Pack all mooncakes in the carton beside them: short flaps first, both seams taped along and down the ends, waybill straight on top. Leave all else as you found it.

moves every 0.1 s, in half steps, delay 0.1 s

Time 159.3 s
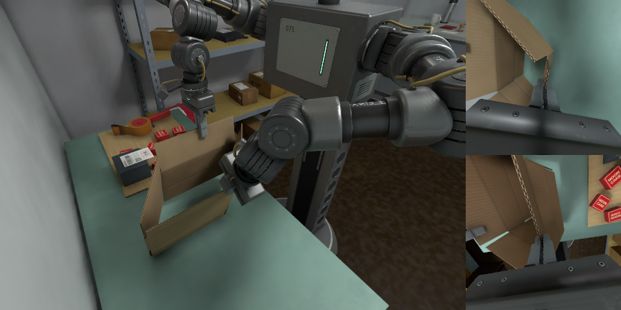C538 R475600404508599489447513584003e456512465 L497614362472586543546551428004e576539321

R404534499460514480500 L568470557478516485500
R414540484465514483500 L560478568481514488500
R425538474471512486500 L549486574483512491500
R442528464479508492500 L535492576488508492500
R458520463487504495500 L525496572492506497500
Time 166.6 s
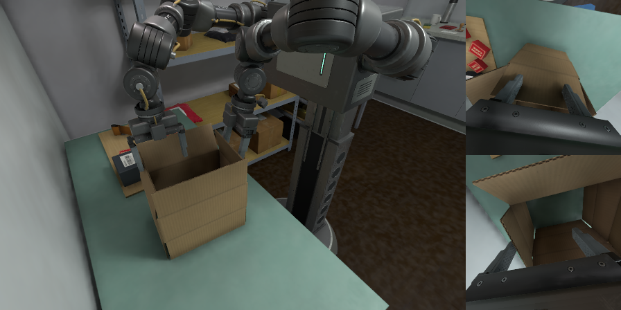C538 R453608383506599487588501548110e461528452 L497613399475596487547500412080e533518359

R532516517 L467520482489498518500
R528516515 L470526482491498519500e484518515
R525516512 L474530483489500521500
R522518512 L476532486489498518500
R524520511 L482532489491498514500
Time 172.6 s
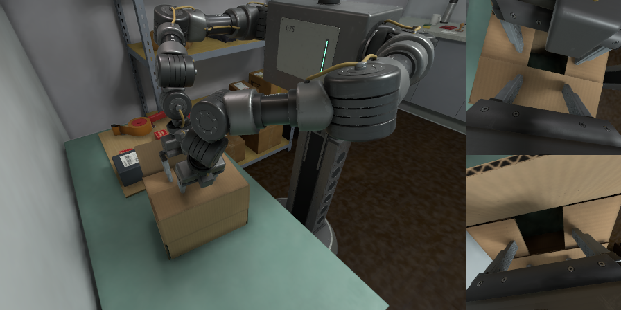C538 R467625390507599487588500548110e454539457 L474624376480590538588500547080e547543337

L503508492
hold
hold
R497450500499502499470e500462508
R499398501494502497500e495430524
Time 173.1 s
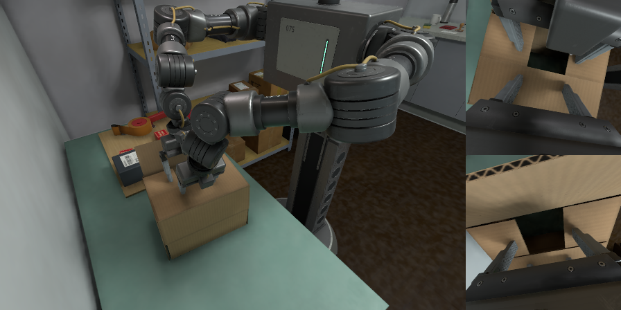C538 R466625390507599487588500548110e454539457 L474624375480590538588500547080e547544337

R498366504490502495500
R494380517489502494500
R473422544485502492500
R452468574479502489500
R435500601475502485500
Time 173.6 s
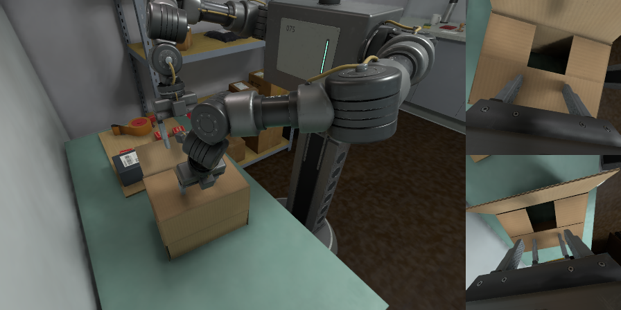C538 R463600395511597477589501546080e450524468 L474624375480590538588500547080e547544337

R434514602474500486500e438544666
R459532565482500489500e466542605
R488544516492500494500e486538538
R512528472e499520484
R522502450500500500500e507500461
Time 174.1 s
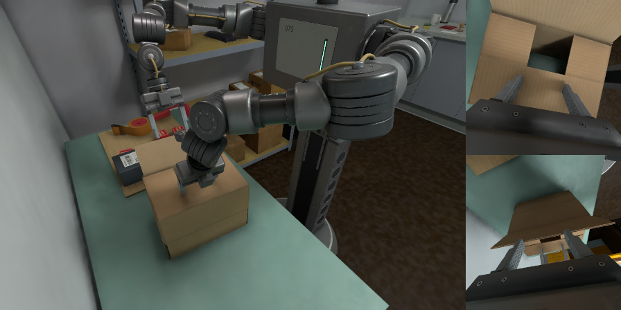C538 R453605411519591462589500545080e437534498 L474624376480590538588500547080e547544337

R526492443
R525498444
R525508444
R526518443
R525528444
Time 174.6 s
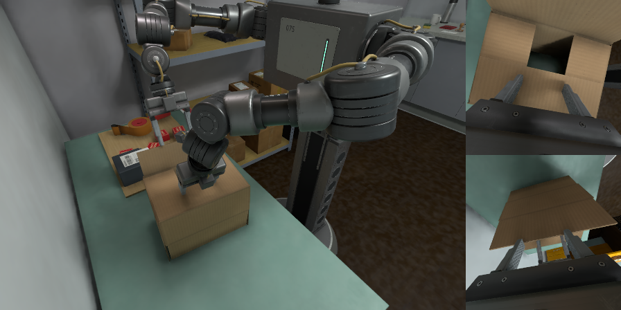C538 R460603398520590462589500545080e440533487 L474624375480591537588500547079e547543337

R525536447
R520544454
R517552462
R509558478
R502562493
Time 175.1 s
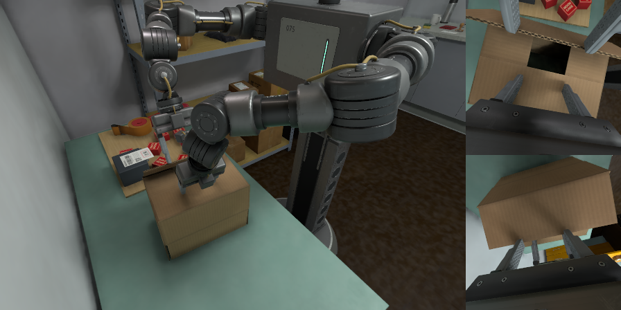C538 R466609387520590461589500545080e444538475 L474624375480590538588500547079e547544337

R494558508e499526499
R489552518
R486542521
R488538519
R489536515
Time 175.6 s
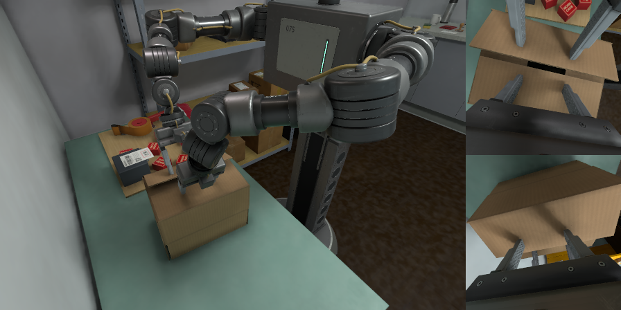C538 R465620388520590461589500545080e443544475 L474624375480590538588500547079e547544337

R494534511
hold
R495516507
hold
hold
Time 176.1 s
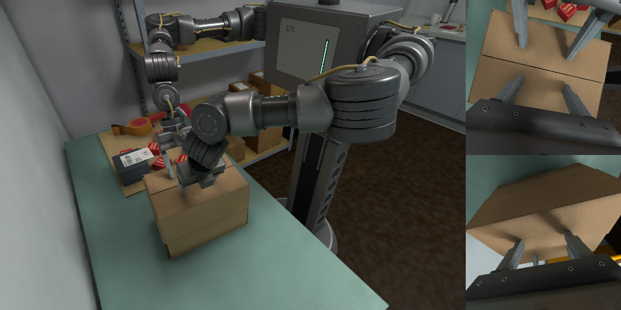C538 R464624389520590461589500545080e442547476 L474624376479590539588500547079e547544337

L523500501499478499471
L541496512500454500500
L544494524501440501500
L533498535503438503500
L522502545503438503500e510514491
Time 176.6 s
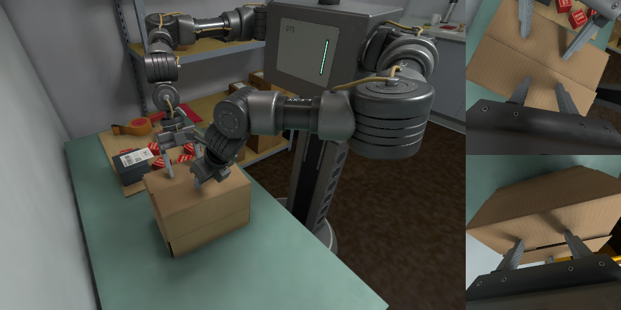C538 R464624390520590462589500546080e442547476 L480623378468590531570500572050e555546331

L519504547501438501500e491506505
L521502549501436501500e474498516
L519504545501440501500
L513514529501460501500
R494502505 L505524514
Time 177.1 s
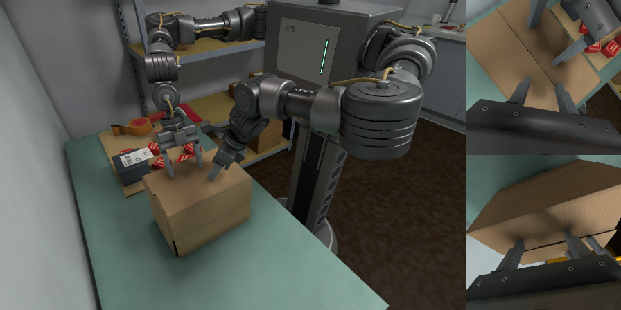C538 R464624390520590462589500546079e442546476 L485623389454588511525501597050e553548332

R481474539504500502500 L500522503
R467442577506500503500
R458422602506496503500
R453430611506492503500e479438601
R453452614504482504500
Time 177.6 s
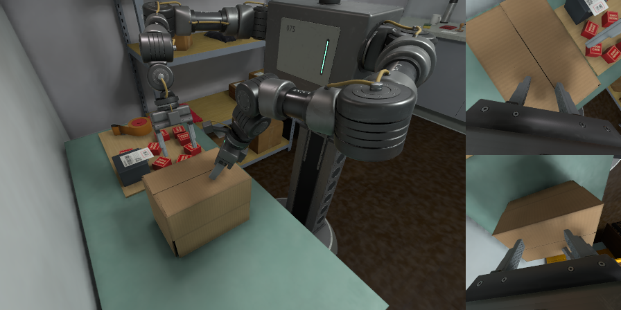C538 R458613405518592465588501547080e439540487 L485624390453588510522500598049e551549334

R451476618505472506500
R448502624504460507500
R445520627504450507500
R442530629502446509500
R442532629502444509500e504496578
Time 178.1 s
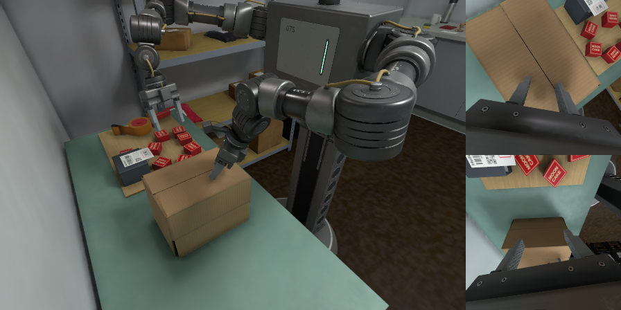C538 R445611435522594473570504572080e435534512 L485624390453588510522500598049e551549334

R442534629502446509500e507494572
R444534628502446509500e509496565
R442538629504446510500e509502560
R443540626504446510475e509504551
R443542626502446509500e511502550
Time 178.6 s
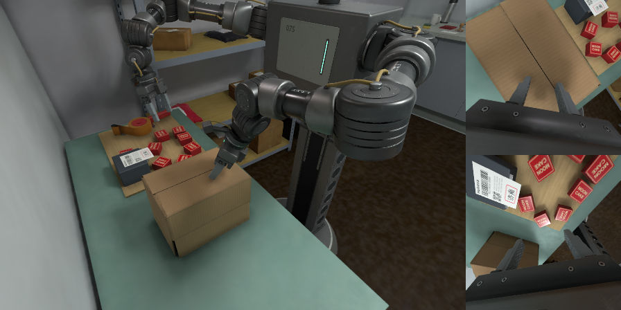C538 R431619468524596486530507595080e437533530 L485624390453588510522500598049e551549334

R443544626502448509500
R443546624502448509500
R444550622502448509500
R444552622502450509500
R441554622502450509500
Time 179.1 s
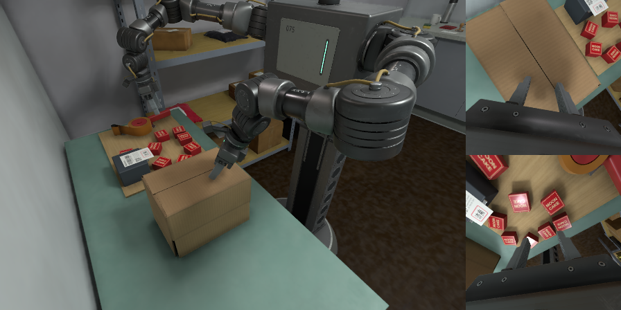C538 R417630499521598497485506599055e439536541 L485624390453588510522500598049e551549334

R441554622501450510500e509532533
R444552619501450510500e510544534
R447550611502452509500e507546531
R452544599502458509500e508536520
R459536579502466509500e506528516
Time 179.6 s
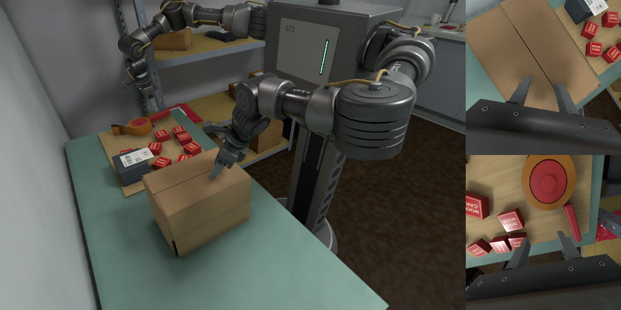C538 R404643528514599505447503585055e441544549 L485624390453588510522500598049e551549334

R468528562503474506500e505524509
R477520540501482504500
R485514525500488503500
R491506511
hold
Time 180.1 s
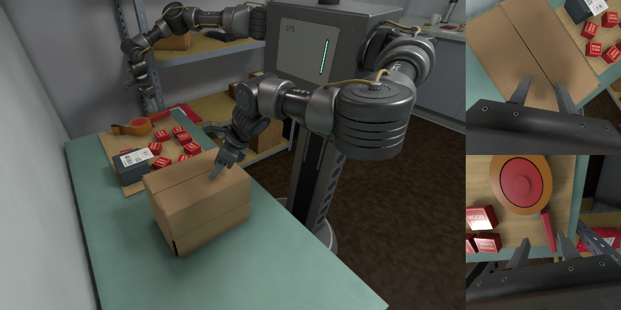C538 R398648541509599508432500574055e442549552 L485624390453588510522500598049e551549334

hold
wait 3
R496502496
hold
hold
hold
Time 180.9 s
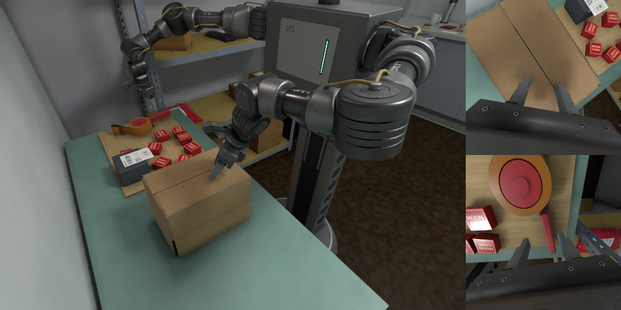C538 R397649540509599508432500574055e442550551 L485624390453588510522500598049e551549334

R489526500
R480550499e487544468
R480566499
R486564499
R493562498
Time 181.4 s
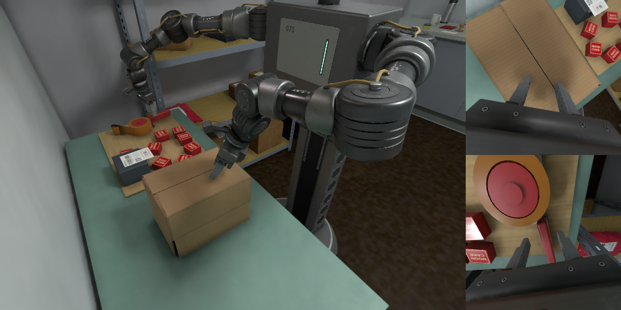C538 R394658540509599508432501574055e440556546 L485624390453588510522500598049e551549334

R499560499501500501460
R499548499500500500460
R499534499500500500460
R499516499500500500460
R499506499501500501470
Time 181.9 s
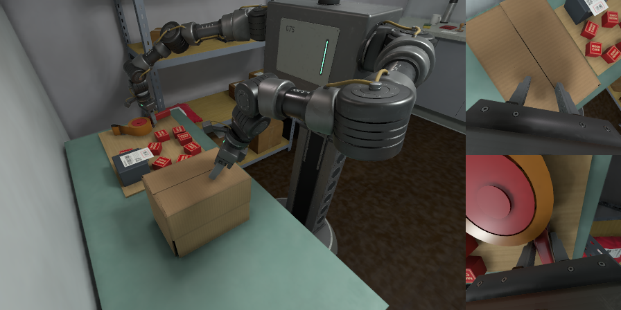C538 R394670541509599508433500574023e439566540 L485624390453588510522500598049e551549334

R499502499
R499502499500500500500
hold
hold
hold
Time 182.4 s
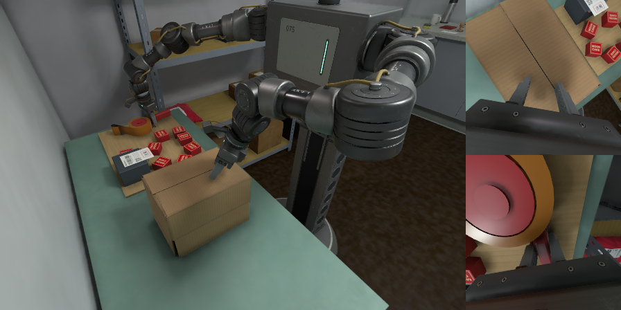C538 R394670541509599508433500574022e439566540 L485624390453588510522500598049e551549334

hold
R499476499
R504444496497502497500
R522406488488510484500
R546382479480516469500 L503518497
R561368466473522459500
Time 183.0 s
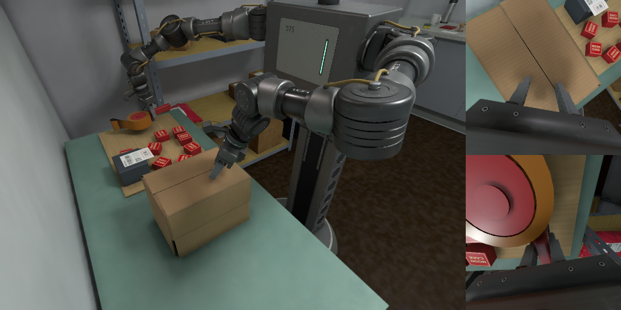C538 R397658540516599504435507576022e439560543 L485624390453588510522500598049e551549334

R567368455469524455500e492438488
R565380435471524456500e491440478
R560394418472524458500e493440471
R555408397475522461500e495446472
R553416383475520461500e497450476
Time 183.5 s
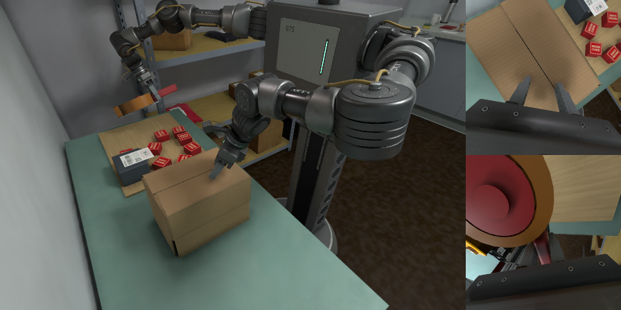C538 R413629526548585477460545580022e438545541 L485624390453588510522500598049e551549333

R549422370476520462500e499460487
R548426366476520462500e503470506
R547426365476520465500e509490522
R547426365475520464500e507516534
R542426366474520466500e511536547
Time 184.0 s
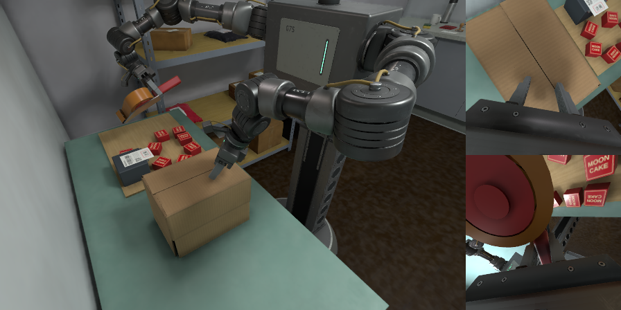C538 R426611495565560454491567574022e438537539 L485624390453588510522500598049e551549334

R541430370474518466500e512550551
R539428371476518468500e516560556
R539426371474520466500e518578552
R539422371474522466500
R538422370476522465500
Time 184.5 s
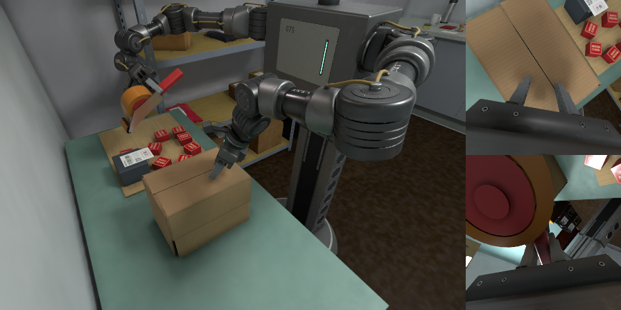C538 R437594463570530436522577560022e441549548 L485624390453588510522500598049e551549333

R534424368477520464500
R529428367480520464500
R522436365484518465500
R515444363491516467500
R506452359499512466500
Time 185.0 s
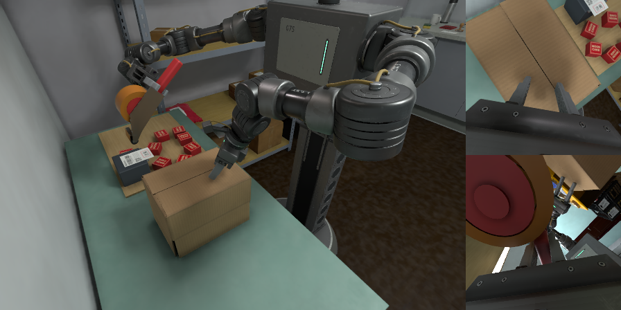C538 R445578431564500423552573544022e442571544 L485624390453588510522500598049e551549333

R499460354504508466500
R492468352510506466500
R485474351516504467500
R481478349518502467500
R481480352518502470500
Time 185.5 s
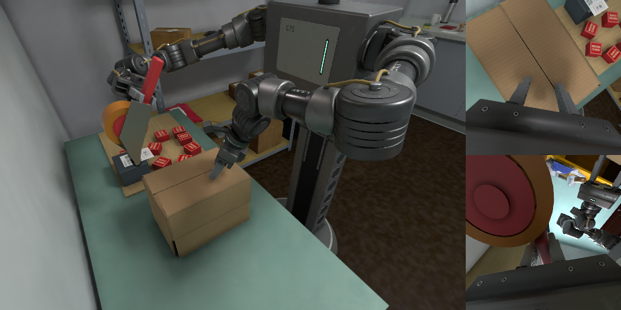C538 R444570396558489419573550546022e439579515 L485624390453588510522500598049e551549334

R483490361518502470500
R484502373518502472500
R487528403514502476500
R493550433509502483500
R495568456508502488500
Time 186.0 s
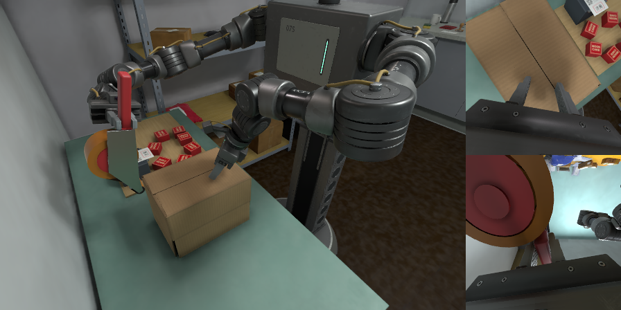C538 R442571367556488418582525552022e444573481 L485624390453588510522500598049e551549334

R496568469506502492500
R497558476505500493500
R498546480503500494500
R498530483502500496500
R498520489
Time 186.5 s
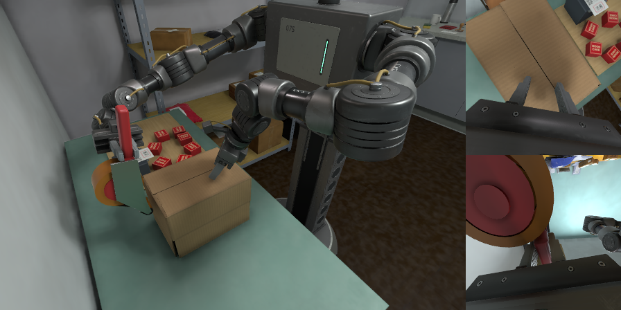C538 R441585360554488417584517552022e450575469 L485624390453588510522500598049e551549333

R497510494501500499500e504504496
Re498504504
hold
hold
R499500499499500501500
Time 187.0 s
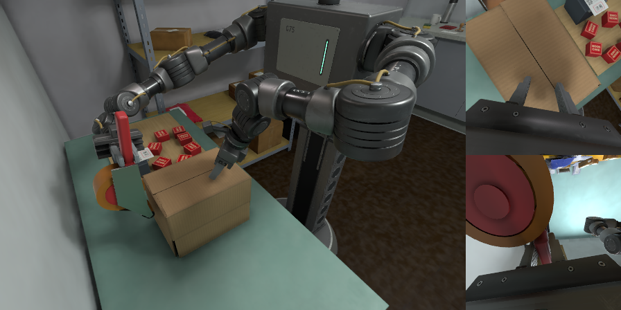C538 R441587359554488417584515552022e452576467 L485624390453588510522500598049e551549333

R503500500
R510504505
R517504509
R522502515
R524496514
R514486509
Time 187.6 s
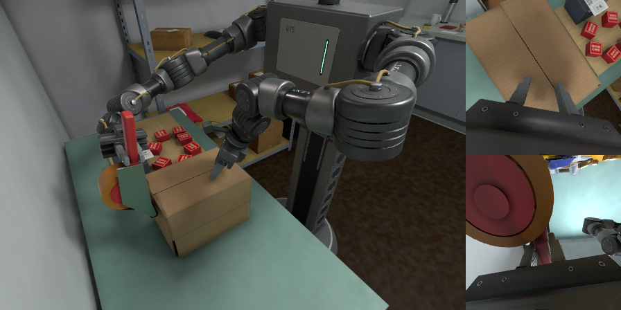C538 R444588361554488417584517552022e450579472 L485624390453588510522500598049e551549333

R508472503
R507460502503500494500
R511454503501500499500
R514456506500500500500
R519460512499500501500
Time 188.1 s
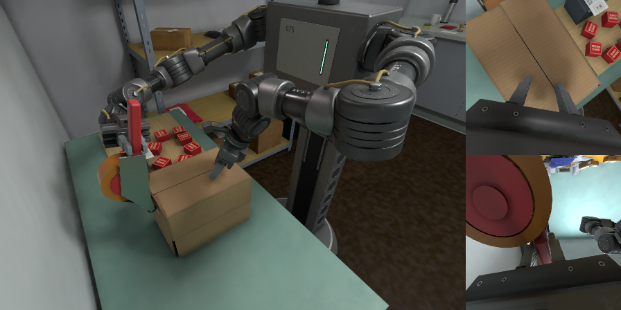C538 R446581362554488417583521551022e447579477 L485624390453588510522500598049e551549334

R530472518497498506500
R544484527494498511500 L503508503500500497531
R564498537489500518500 L502486511
R580508549486500521500 L500472508500512500500
R591516557485500525500 L492472486503540503500
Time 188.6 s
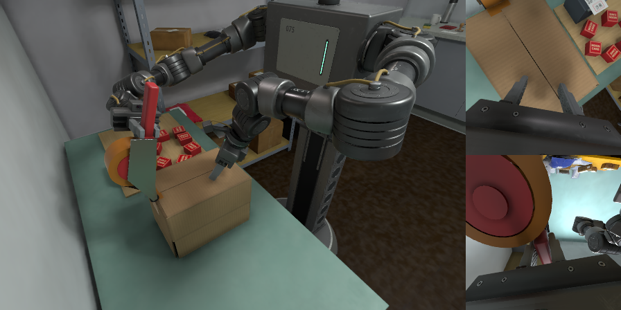C538 R455575367556489418580533550022e445582486 L485623390454588510522500598068e550548334

R601520562483498529500 L493486457504564504500
R608526561482498530500 L498498439505576506500
R611528561483498529500 L498500436504576507500e545498472
R612532565482498528500 L498500439504576507500e523488487
R612534571483498526500 L495506450503566506500e500490500
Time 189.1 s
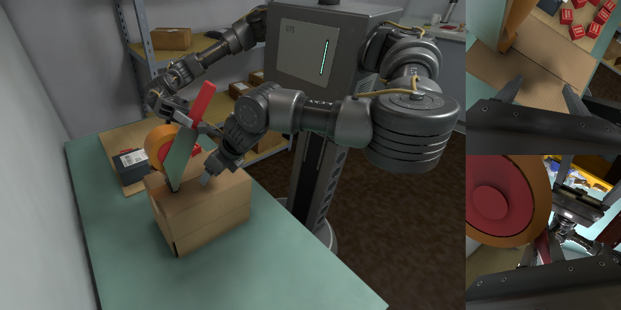C538 R480579382558490419569559542022e446593503 L484620381462586534565499576080e562549327

R610538572485498528500 L498528474503540503500e491512502
R610540570485498528500 L499538490e490516504
R612542565483498526500 L503532500
R611544564485498525500
R606548562485498528500
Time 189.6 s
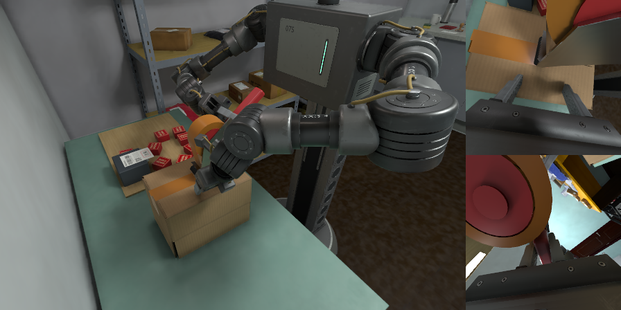C538 R507588400560492421550581531022e451602516 L484624375472584546585500552080e562549327

R597548558485500525500
R591548555486500524500
R586546552488498522500
R577542546489498518500
R566538539491498517500e537534523
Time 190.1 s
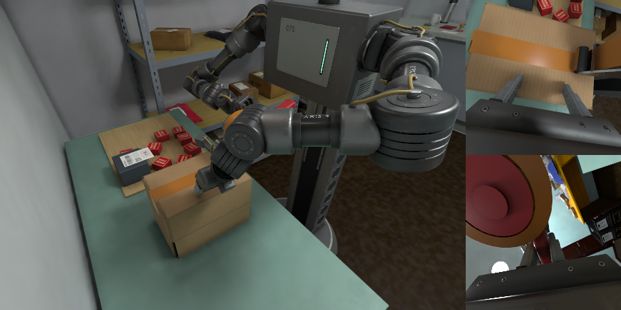C538 R531599415562496421528594517022e460613525 L484624375472584546585500552080e562549327

R553536530492500515500e532526520
R539532521492500512500
R526530514495500510500
R511526506495500507500
R500526500495500510500
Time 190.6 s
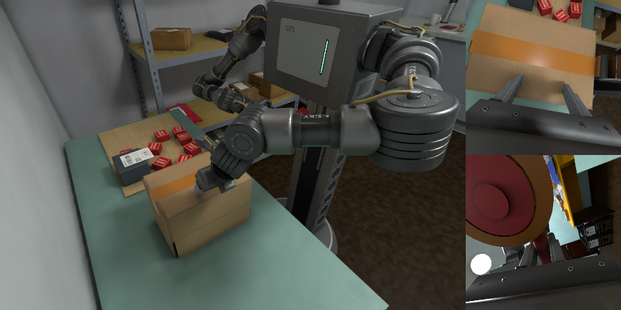C538 R544608423562498422515598509022e469620530 L484624375472584546585500552080e562549327

R493528495494500511500
R490534493494500508500
R488540492495500507500
R488546492497502506500
R489542494
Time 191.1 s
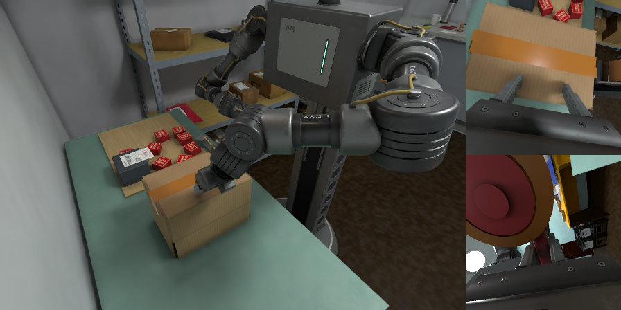C538 R544616423564498423511599507022e471621532 L483624374472584546585500553080e562549327

R490526493
hold
hold
hold
R474466483509502483500
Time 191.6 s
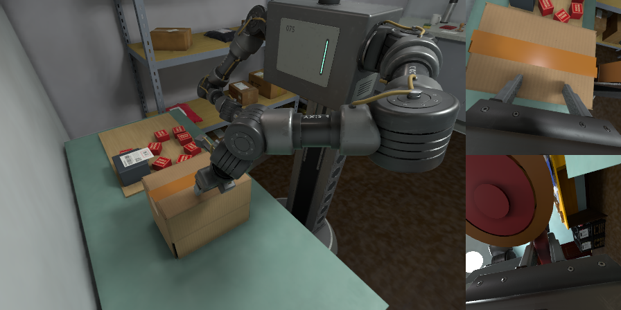C538 R544622423563499423510599507022e473622534 L483624374471584546585500553080e562549327

R456432473521502464500
R445410467527502453500
R445410467526502454500
R448414467524502456500
R450420470524502459500e459466470
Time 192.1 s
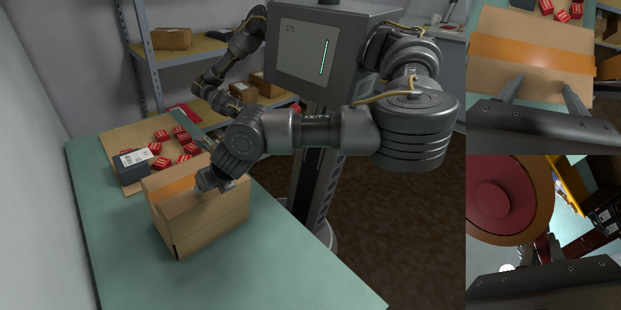C538 R535606417562494422543586527022e467618530 L483624374471584546585500553079e562549327

R454436471521500464500e463468474
R456452473517500468500e470472479
R456464473515500472500
R457468474514502476500
R482474489509502486500
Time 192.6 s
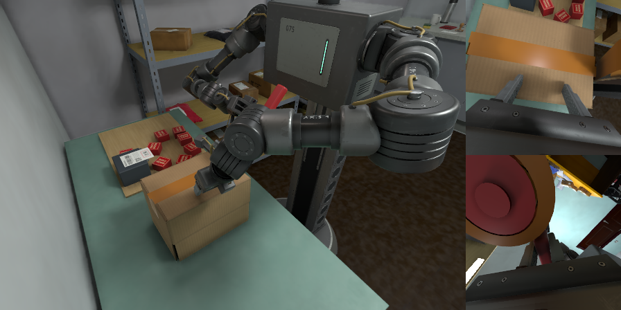C538 R524593411559491420566563542022e459611523 L483624374471584546585500553079e562549327

R507482505500502497500
R525484515
R528488515
R518490511
hold
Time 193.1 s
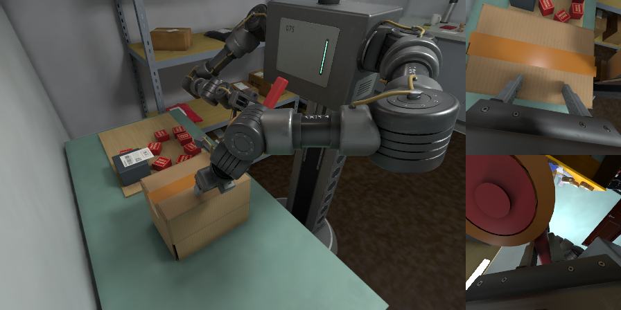C538 R527589412558490419569559542022e458611523 L483624374471584546585500553079e562549327

R500498500
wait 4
R501498501
hold
hold
hold
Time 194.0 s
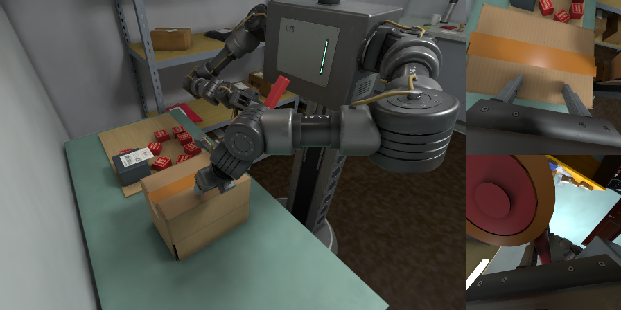C538 R528589413558490420569559542022e459611523 L483624374471584546585500553079e562549327

R483446496503500494500
R465398497506500492500
R439386507
R420420519499500501500
R395460537494500508500
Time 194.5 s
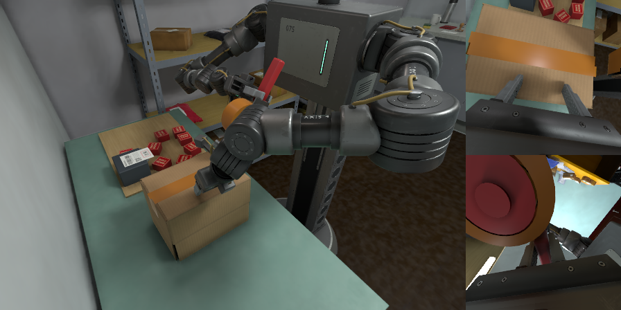C538 R522574413558490419571555544022e450601520 L483624374471584546585500553079e562549327

R376488549489500515500
R365506557488500519500e497438615
R365510557488500519500e504442599
R367512557488500519500e508446582
R370516560489498521500
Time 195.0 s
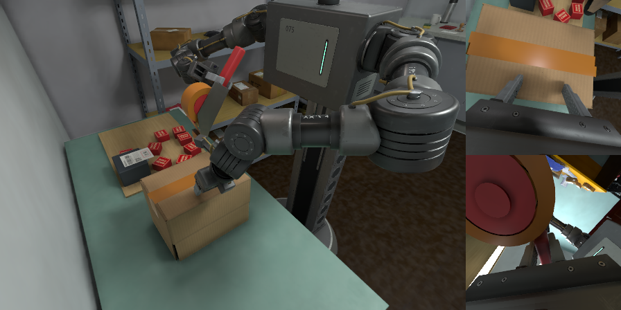C538 R492570425559491420564565540022e446585544 L483624374471584546585500553079e562549327

R383524567493496522500
R389532575499494525500
R400542584505492528500
R411550593509488530500
R422560602514486533500
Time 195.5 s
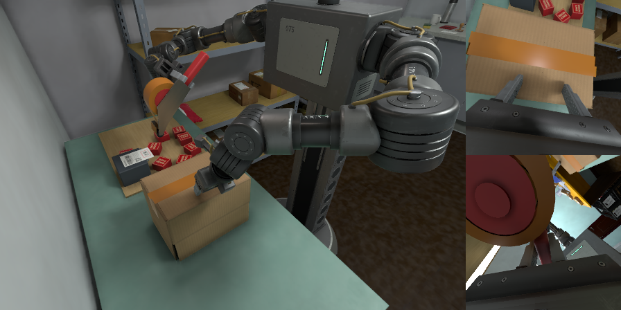C538 R463577442563500423549577541022e449572559 L483624374471584546585500553079e562549327

R430568610518484535500
R437574615521482538500
R440576618521480538500
R439576619524480538500
R440574618523480536500e468430451
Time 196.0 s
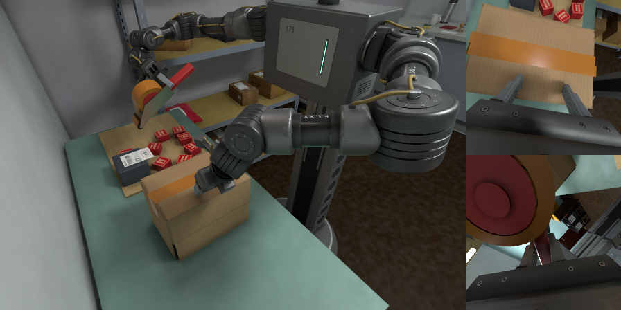C538 R445593470568530433521580557022e447557561 L483624374471584546585500553079e562549327

R443568612523480536500e471430448
R446566607521480535500e477436448
R445568608523480533500e479442451
R439572616524480535500e486444450
R434570623525480536500e489462461
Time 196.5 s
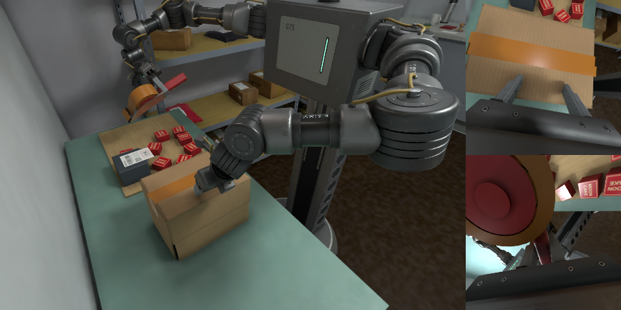C538 R431610497564559451491570571022e441542550 L483624374471584546585500553079e562549327

R431570626525480539500
R431576620525480539500
R432582609525480539500
R430594592528478542500e497544500
R427608578529476546500e498562507 Le499506501
